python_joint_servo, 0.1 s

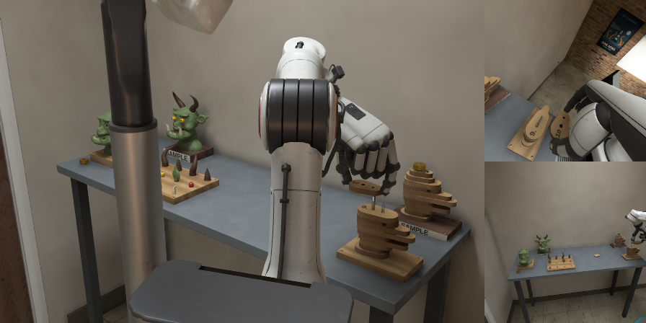R joints -11 5 89 -79 126 81, 533 -50 1073, 12 -6 -99, -39 -92 1, 46, tips 23 19 177, 21 110 178, 9 63 91, -14 60 82, -31 59 74. Torso joints 384. Base. Camera -558 -133 1513, 89 30 -35, 31 -95 -1
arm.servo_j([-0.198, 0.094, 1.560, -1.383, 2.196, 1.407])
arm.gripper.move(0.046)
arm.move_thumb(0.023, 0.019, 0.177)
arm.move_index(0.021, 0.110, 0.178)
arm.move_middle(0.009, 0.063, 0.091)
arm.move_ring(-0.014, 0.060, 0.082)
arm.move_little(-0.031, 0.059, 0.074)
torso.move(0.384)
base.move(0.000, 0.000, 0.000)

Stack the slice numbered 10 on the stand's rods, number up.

arm.servo_j([-0.166, 0.159, 1.492, -1.375, 2.172, 1.393])
arm.gripper.move(0.031)
arm.move_thumb(0.024, 0.026, 0.177)
arm.move_index(0.022, 0.103, 0.177)
arm.move_ring(-0.015, 0.060, 0.081)
arm.move_little(-0.030, 0.059, 0.074)
